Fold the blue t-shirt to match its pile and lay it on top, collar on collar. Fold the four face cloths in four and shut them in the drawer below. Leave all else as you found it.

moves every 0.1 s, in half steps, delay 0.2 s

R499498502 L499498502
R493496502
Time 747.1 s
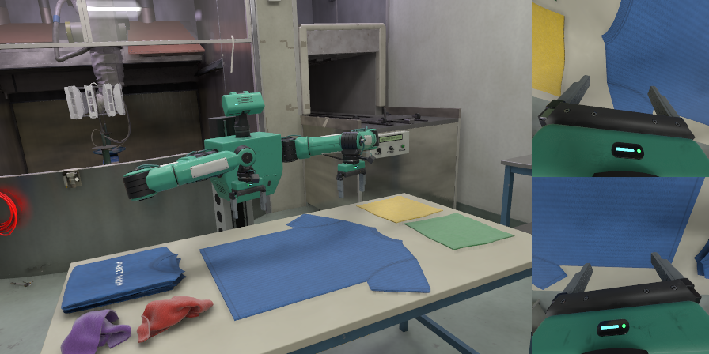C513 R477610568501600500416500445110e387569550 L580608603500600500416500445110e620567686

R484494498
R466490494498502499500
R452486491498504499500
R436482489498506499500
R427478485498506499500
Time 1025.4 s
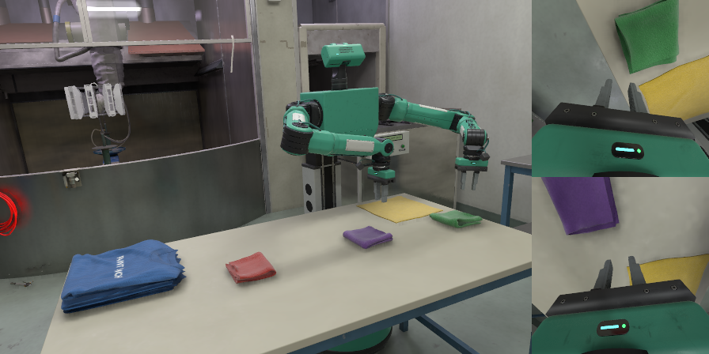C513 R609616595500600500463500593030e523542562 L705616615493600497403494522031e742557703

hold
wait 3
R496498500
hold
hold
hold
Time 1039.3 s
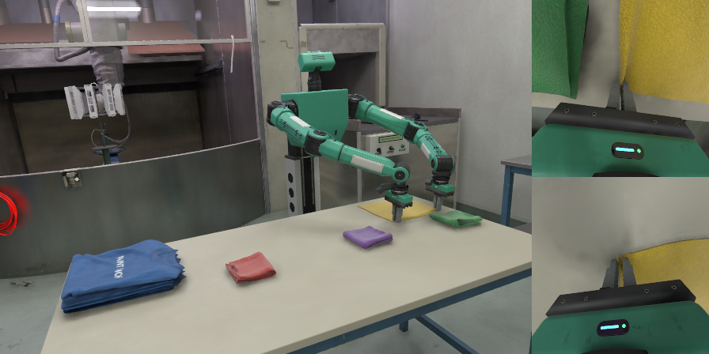C513 R629644609497600508460492591010e552560646 L683644633497600508461492592005e692567719

R497504501500500500500
L499502502500500500508
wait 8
R496504500498500499497 L499502502501498498504
hold
L499502502500500500500
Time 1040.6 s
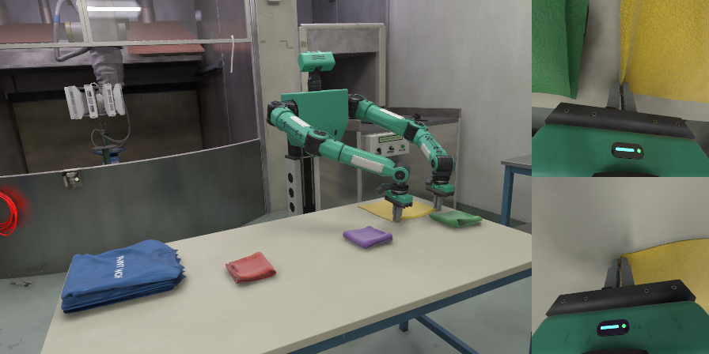C513 R629644609497600508460491591004e552560646 L683644633496600508460492591004e691567719

hold
hold
R497504501500500500504
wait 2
R495498502498500499500 L498496506498500499500
R494490504496500499500 L497488507496500499500
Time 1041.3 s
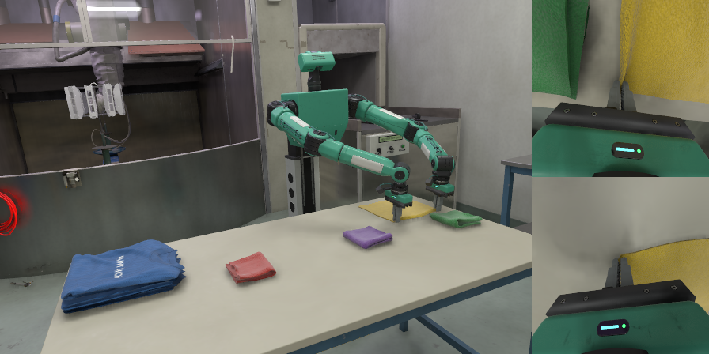C513 R629644609497600508460491591004e551560646 L683644633496600508460491591004e691567719

R492478510493500497500 L496476511493500497500
R492466516489500496500 L492464514489500494500
R490458522487500495500 L490458522488500493500
R488452525487500495500 L488454527487500495500e538480536
R489452530487500495500 L489454530487498495500
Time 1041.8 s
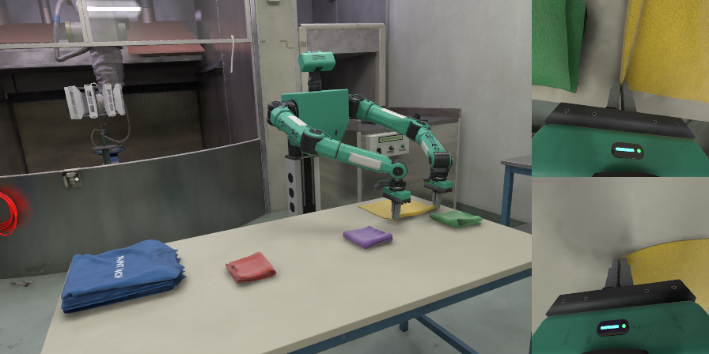C513 R628639611500600501460499592003e542556641 L682639635500600501460499592004e699565726

R488456532489500496500 L490456533487498495500
R489460534489498494500 L488460536489498496500
R488460536489498494500 L490462539491500496500
R486466542491500496500 L489466541491500496500
R485474546491500496500 L487474544489498494500
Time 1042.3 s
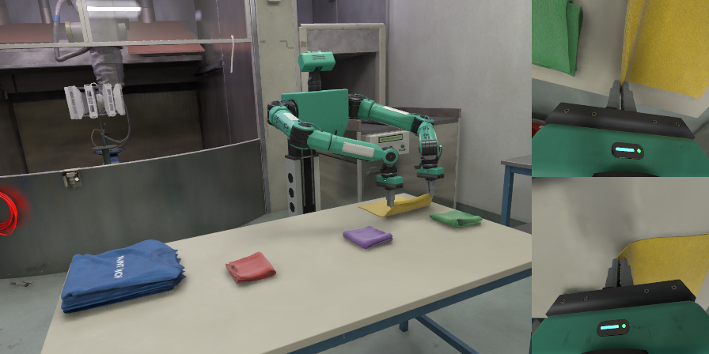C513 R626627619505599490459511591003e532548637 L679627644504599490459511591004e709561738

R482486547487500495500 L484488547488498493500
R480496548484498492500 L480496548486500492500
R478502547484500492500 L478500547484500492500
R476502547484500492500 L478504547484500492500
R477504545481500493500 L479506545481500493500
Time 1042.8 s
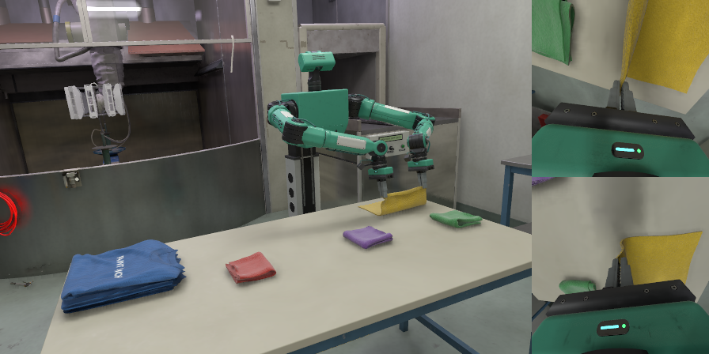C513 R621623631511597478460525588003e525545635 L675623656510597478460524588004e715560750

R478506541481500493500 L480506542481500493500
R482510536481500493500 L481508538482500491500e508506531
R484510532480500490500 L484510532482500491500
R484514530480500490500 L487512529480500490500
R485514529480500490500e505518504 L485514529480500490500
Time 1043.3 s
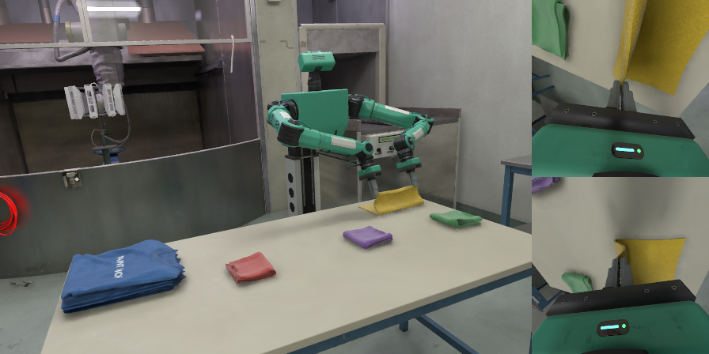C513 R616625642518591462462542582003e522547635 L670625667517591462462542583004e718563761

R485516529479500492500e511516504 L486516531480500490500
R484518530481500493500e511524506 L487518529480500490500
R486520531482502491500 L487518529480500490500
R485520529480502490500 L484520530480500490500
R484524530479500492500 L484524530480500490500
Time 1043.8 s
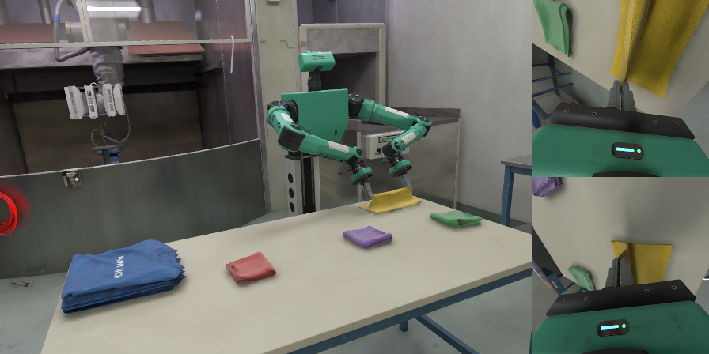C513 R613630650525581446466559573003e524554637 L667630674524580446466559573004e718568769

R484526530479500492500e521532512 L485526529480500490500
R487526529482500491500e547498507 L486524527482500491500
R489522524486500492500e576458503 L489522524485500494500
R492516516491500496500e573454504 L491518518489500496500
R492510510494502498500e552466505 L493512512493500497500
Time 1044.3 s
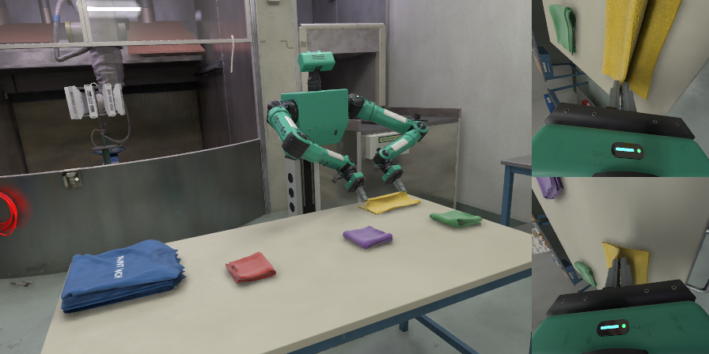C513 R609637658531568433472574562003e534555639 L663637682530568433472573562004e715576776

R494506504496502499500e526486504
Re510496502 L497498501499500497500
R496500500
L497498501
R497498501500500500521 L497498501500500500520
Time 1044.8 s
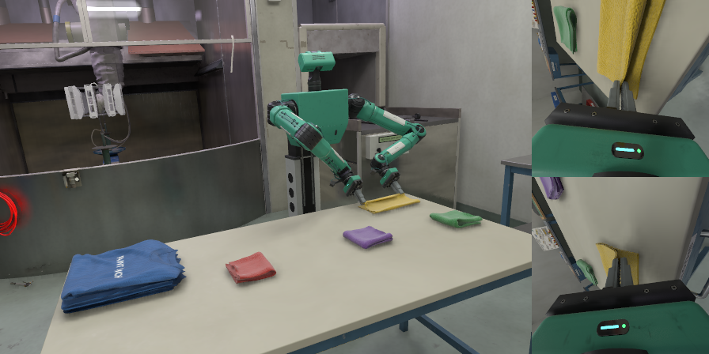C513 R609639659532564430474577559003e542551640 L662639684532564430473577558004e715578777

hold
hold
hold
hold
hold
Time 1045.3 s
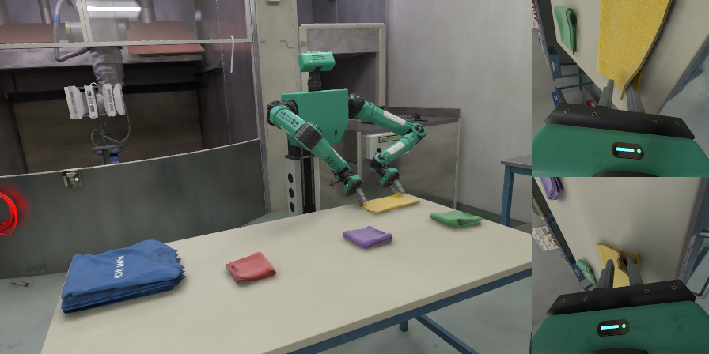C513 R609639659532564430474577559024e542551640 L662639684532564430473577558024e715578777

hold
R497498501
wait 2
R495494507 L495494509502500501500
R492490514502500501500 L492490516
R490486522506500502500 L488484525506500502500
R486482527507500503500 L485478533509500504500
R486476527511500504500 L488470527513500505500
R487472523514500508500 L488466519519500507500
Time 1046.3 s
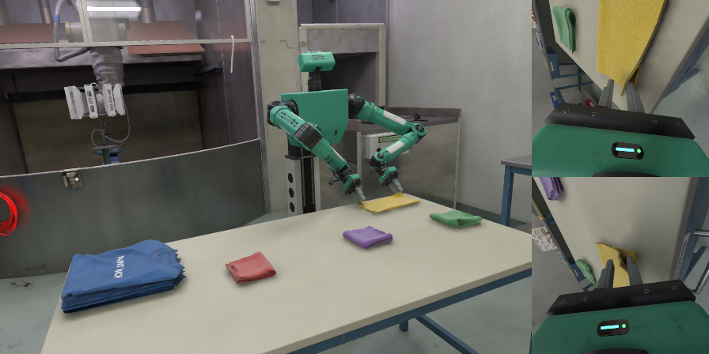C513 R607637663531566432473575561024e541550639 L661637688530567432472574561024e716576779

R492472516516500508500 L491464512522500510500
R495472509519500507500 L495466509522500510500
R496474505519500507500 L495470507522500510500e510468478
R495476507518498509500 L495472507522500508500
R495476507518500509500 L496474505522498510500
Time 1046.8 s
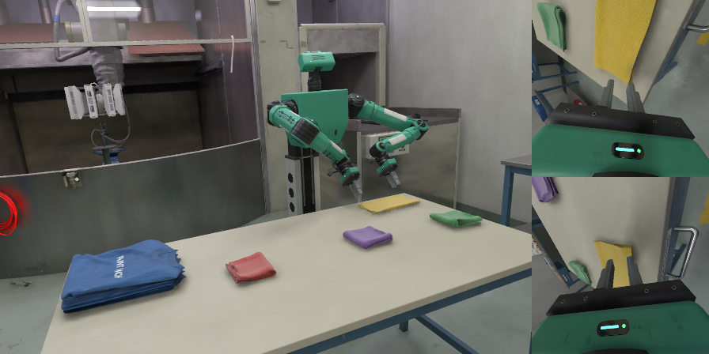C513 R605630667526578443468563571024e536543637 L659629692524580445467560573024e719569776

R495476507521500508500 L494478504521494512500
R496476505521500508500 L495482502517488511500
R493480502518500509500e482472496 L494484500515486510500
R489480500518502509500e479470494 L493486497515484510500
R485480499519502507500 L491486495514482509500
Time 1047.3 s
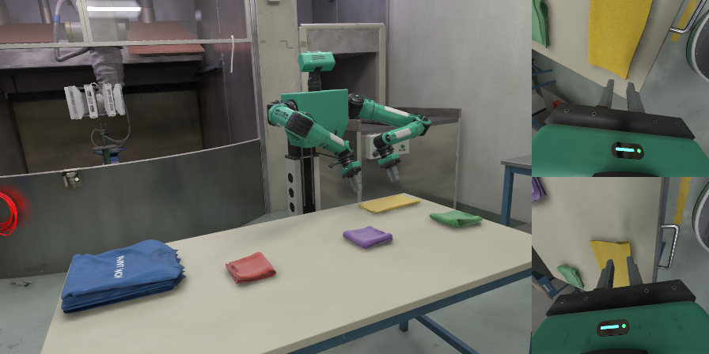C513 R604624668519588458464547581024e531535635 L658623693518591462457542580024e719565771

R478480496519502507500 L491486490514482509500
R471482493519502507500 L488484487513484511500
R466480489521502508500 L486486486515484512500
R461482485520502510500 L487488484515482510500
R457484484518502509500 L484490479514482509500
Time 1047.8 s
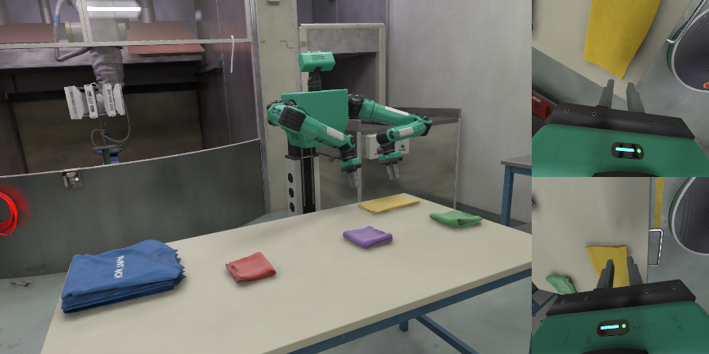C513 R599619667512596474462529588024e520529634 L656619690513596477441526576024e718565763

R455482483519502507500 L485490477514484509500
R451482482519502507500e441480503 L483492477513484511500
R452486480517502506500 L481492476513484511500
R458488482514500508500 L484496479514484509500
R464490487512500507500 L488496481510486508500
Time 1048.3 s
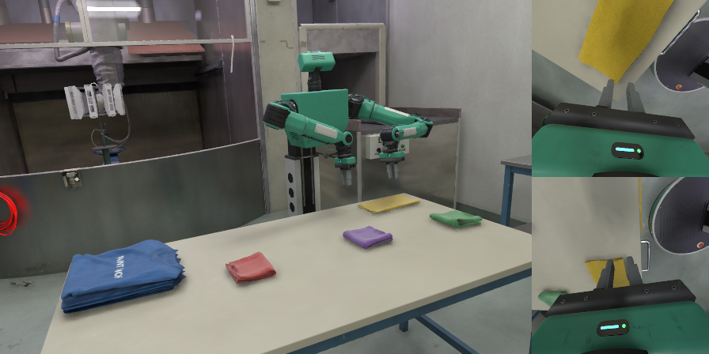C513 R587615662505599491462510592024e504524634 L652617684505600492427510568024e714567753

R474492490509500504500 L491498484507492505500
R481494493506502502500 L493498491505494504500
hold
hold
hold
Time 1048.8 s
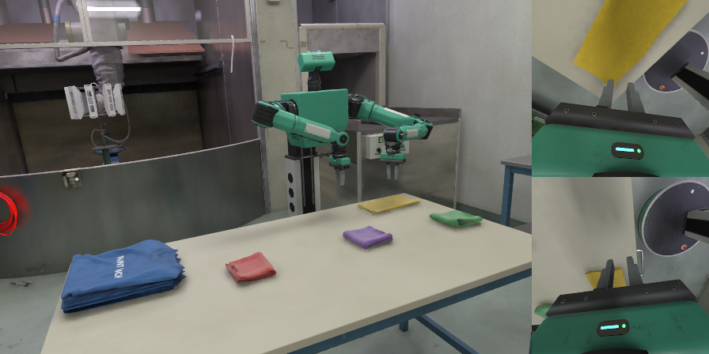C513 R580613658501600500463500593024e496524635 L649617680500600500421500561024e712568749

hold
R494500500500500500506 L495498496500496500516
R486498497 L488498491500492500500
R479498494 L480500486500488500500
R473496492 L474500479500482500500
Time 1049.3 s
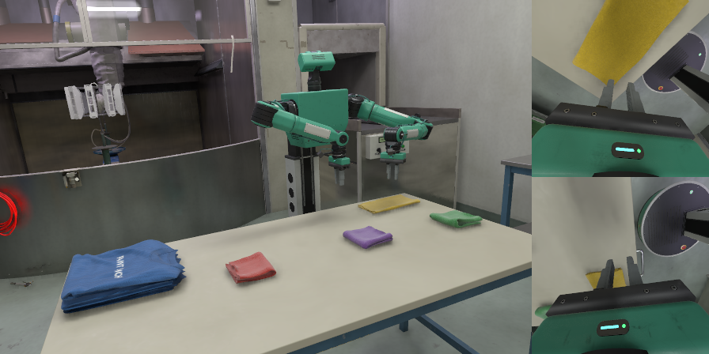C513 R579613658500600500463500593030e495524635 L649617679500600500420500560038e711568747

R466496489 L468502473500476500500
R460496487 L462504471498472499500
R459498484 L460506470499472497500
R459496484e461490513 L462506471501472498500
R458496486e460494515 L464508471500472500500
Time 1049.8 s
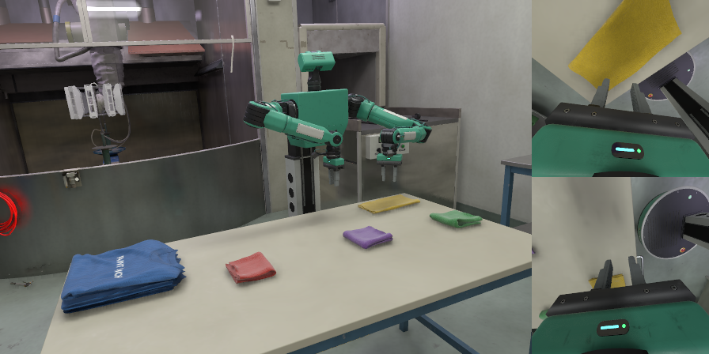C513 R571613655501600500463500593030e484524638 L641618672500600500409500542040e704572738

R460496487e460498515 L463510473499470502500e470512467
R460496487 L462512475500470500500
R461496485 L462510475498472499500
R458498486 L464512476498472499500
R460496487 L466512476500472500500
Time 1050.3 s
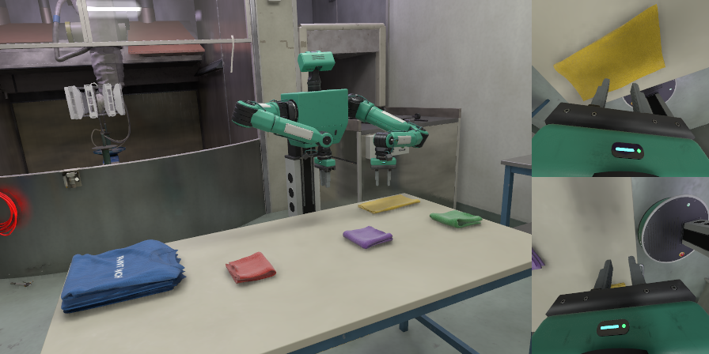C513 R560612650501600500463500593030e472522642 L631621664500600500401500516040e695576729

R460496487 L465514478501472496500
R460496487 L467516479501472492500
R461496485 L467522479500474489500
R463496486 L469524480500474489500
R462496488 L470528482502474490500
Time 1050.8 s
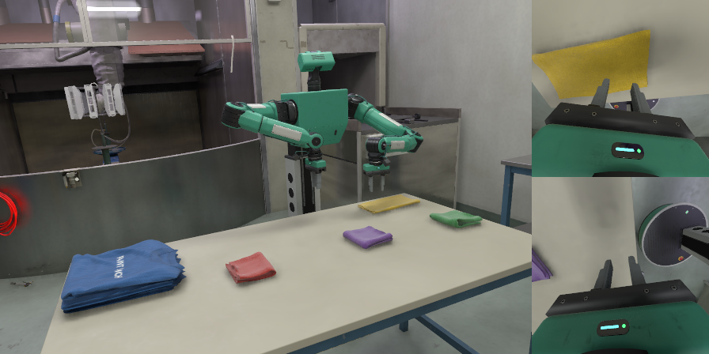C513 R548612646501600500463500593030e460523649 L621625657504600501401504489040e684580721

R462496488e468494522 L470530484502474490500
R466496489e473496520 L473528488501476492500
R472494489 L478522490501480492500
R479496494 L486516492500486494500
R486498497 L489512496499492497500
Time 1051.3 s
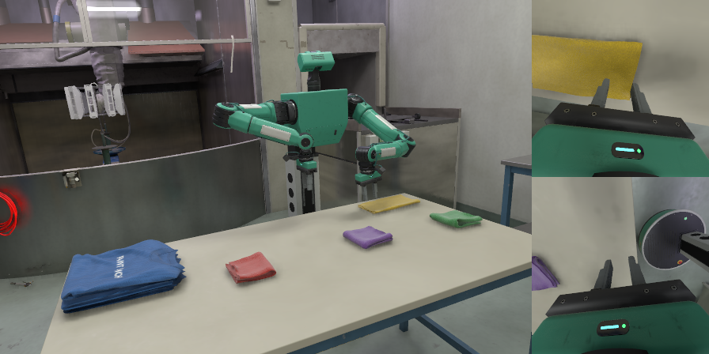C513 R538611642501600500463500593030e451523655 L613633652512599505407513467040e672584714

L496506500498496499500
hold
L501498503500500500500
hold
hold
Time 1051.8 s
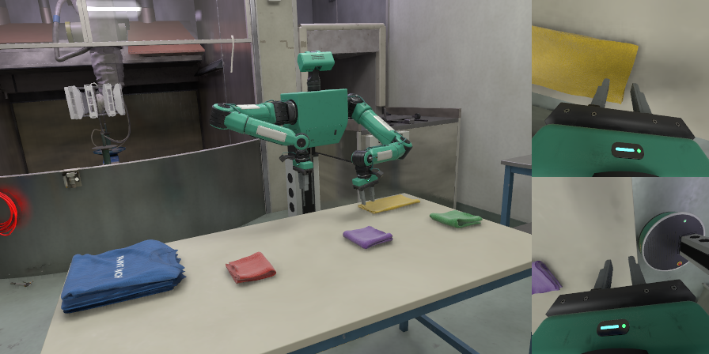C513 R536611641501600500463500593030e449524657 L611636651514599506409515461040e669585714

hold
R503496503
hold
hold
hold
L501504503
